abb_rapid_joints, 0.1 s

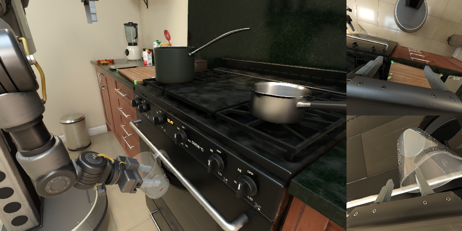R joints 22 68 -106 81 52 -11 89, 391 -558 718, 84 2 -54, 3 100 8, 59. L joints 153 -5 -123 108 -30 48 -148, 386 -20 1218, 0 0 -100, 0 100 0, 110. Torso joints 778. Camera 216 -985 1140, 48 78 -41, 85 -53 -1
T_ROB_R: MoveAbsJ [21.8,67.8,-106.0,81.2,51.7,-11.4,88.6], vmax, fine, tool0;
T_ROB_R: g_MoveTo 59.5;
T_ROB_L: MoveAbsJ [153.0,-5.3,-122.5,108.4,-30.5,48.0,-148.3], vmax, fine, tool0;
T_ROB_L: g_MoveTo 110.0;
Set_torso [778.3];

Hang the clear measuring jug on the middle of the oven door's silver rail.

T_ROB_R: MoveAbsJ [21.6,68.5,-106.0,82.3,52.1,-11.5,88.1], vmax, fine, tool0;
T_ROB_R: g_MoveTo 59.1;
